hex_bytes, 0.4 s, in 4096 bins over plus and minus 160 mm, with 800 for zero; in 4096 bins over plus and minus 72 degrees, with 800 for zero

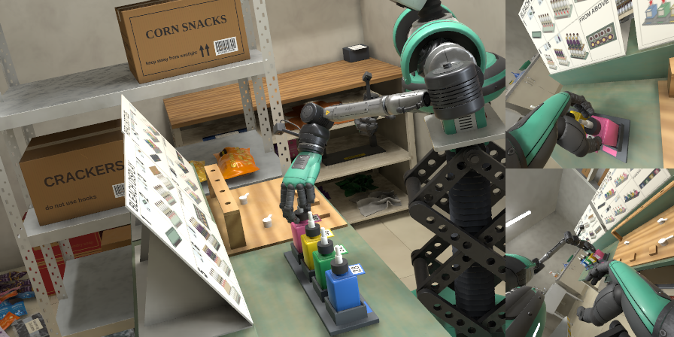R 286 524 1657, 45 1 -89, -89 1 -45, 51, tips 15 14 124, 24 80 126, 6 80 125, -10 40 66, -21 39 60. L 9 580 1247, 0 100 0, 59 0 80, 45, tips 15 -17 124, 24 -77 125, 6 -77 126, -10 -40 66, -21 -39 60. Base. Camera 707, -6 34 94, 99 17 0

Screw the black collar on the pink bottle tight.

8008008008008008007828008008008008008008008008008008008008008008007FA8017FE8008027B786B800800800800800800800800800800800800800800800800800800
